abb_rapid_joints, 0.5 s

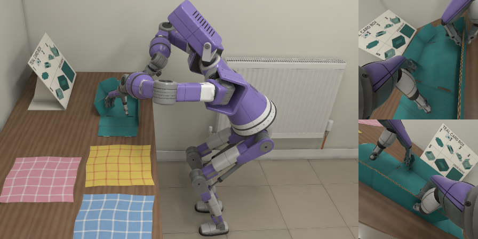R joints -39 128 73 139 54 -80 94, 462 -131 58, 1 0 -100, 100 -3 1, 0, tips 15 36 124, 21 47 124, 3 48 124, -13 49 122. L joints 144 33 -114 103 84 -39 29, 561 12 56, 0 0 -100, -68 73 0, 96, tips 16 13 123, 21 -107 123, 4 -106 125, -12 -107 122. Torso joints 268. Base. Camera 471 1662 1051, -11 -84 -54, -99 9 6
T_ROB_R: MoveAbsJ [-38.7,127.9,72.7,138.6,54.2,-79.8,93.8], vmax, fine, tool0;
T_ROB_R: g_MoveTo 0.0;
T_ROB_R: Set_thumb [14.8,35.7,123.6];
T_ROB_R: Set_index [20.5,47.3,124.2];
T_ROB_R: Set_middle [2.6,47.9,123.6];
T_ROB_R: Set_ring [-13.0,48.6,122.3];
T_ROB_L: MoveAbsJ [144.0,32.8,-114.2,103.3,84.1,-38.8,28.9], vmax, fine, tool0;
T_ROB_L: g_MoveTo 96.0;
T_ROB_L: Set_thumb [15.6,12.7,122.9];
T_ROB_L: Set_index [21.4,-106.9,123.5];
T_ROB_L: Set_middle [4.0,-106.3,125.4];
T_ROB_L: Set_ring [-12.4,-106.6,121.7];
Set_torso [268.0];
Set_base [0.0,0.0,0.0];

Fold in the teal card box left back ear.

T_ROB_R: MoveAbsJ [-39.2,128.0,72.3,138.5,53.7,-79.8,94.2], vmax, fine, tool0;
T_ROB_R: Set_thumb [19.4,64.9,110.5];
T_ROB_R: Set_index [18.7,29.6,114.7];
T_ROB_R: Set_middle [5.3,37.9,117.5];
T_ROB_R: Set_ring [-12.6,46.5,121.6];
T_ROB_L: MoveAbsJ [144.6,36.2,-114.3,105.5,84.7,-39.3,27.0], vmax, fine, tool0;
T_ROB_L: Set_thumb [15.7,12.7,122.9];
T_ROB_L: Set_index [21.4,-105.6,124.5];
T_ROB_L: Set_middle [4.0,-105.9,125.4];
T_ROB_L: Set_ring [-12.3,-106.7,121.6];
Set_base [0.0,-0.1,0.0];
